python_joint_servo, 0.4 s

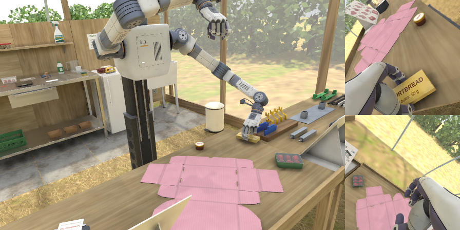R joints 114 4 -82 88 -103 97 -97, 511 100 573, 0 0 -100, 100 0 0, 24, tips 16 20 106, 16 75 107, 6 43 74, -10 40 66, -22 39 60. L joints 24 47 -37 62 97 -65 -93, 486 368 27, 0 0 -100, -21 98 0, 45, tips 15 -13 124, 24 -73 126, 6 -73 125, -10 -43 56, -22 -42 51. Torso joints 861. Base. Camera 1261 -674 669, -77 53 -36, 59 81 -7
right.servo_j([1.997, 0.066, -1.425, 1.537, -1.796, 1.691, -1.699])
right.gripper.move(0.024)
right.move_thumb(0.016, 0.020, 0.106)
right.move_index(0.016, 0.075, 0.107)
right.move_middle(0.006, 0.043, 0.074)
right.move_ring(-0.010, 0.040, 0.066)
right.move_little(-0.022, 0.039, 0.060)
left.servo_j([0.422, 0.816, -0.648, 1.083, 1.687, -1.138, -1.617])
left.gripper.move(0.045)
left.move_thumb(0.015, -0.013, 0.124)
left.move_index(0.024, -0.073, 0.126)
left.move_middle(0.006, -0.073, 0.125)
left.move_ring(-0.010, -0.043, 0.056)
left.move_little(-0.022, -0.042, 0.051)
torso.move(0.861)
base.move(0.000, 0.000, 0.000)

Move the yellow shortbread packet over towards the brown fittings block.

right.move_thumb(0.016, 0.020, 0.107)
right.move_middle(0.006, 0.043, 0.075)
right.move_little(-0.021, 0.039, 0.060)
left.servo_j([0.424, 0.797, -0.650, 1.049, 1.680, -1.132, -1.639])
left.gripper.move(0.031)
left.move_thumb(0.016, -0.022, 0.124)
left.move_index(0.023, -0.069, 0.124)
left.move_middle(0.006, -0.068, 0.124)
left.move_little(-0.021, -0.041, 0.051)
